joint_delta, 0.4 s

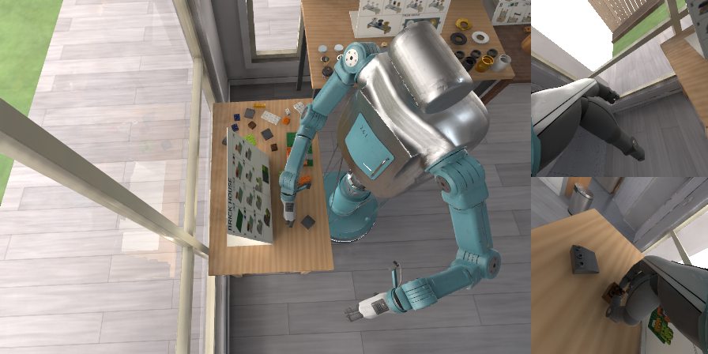R joints 28 6 -52 65 38 -43 -25, 426 22 15, 0 0 -100, 50 87 0, 10, tips 18 29 106, 18 65 107, 7 44 74. L joints -7 51 22 120 51 -78 10, 400 439 282, 0 0 -100, -100 0 0, 96, tips 15 12 123, 21 -106 124, 4 -106 125. Torso joints 403. Base. Camera 648 279 1332, -15 -34 -93, -89 45 -2

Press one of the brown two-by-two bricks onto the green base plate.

R500500500499500501499490t500505498i501493498m500500497 B500500500
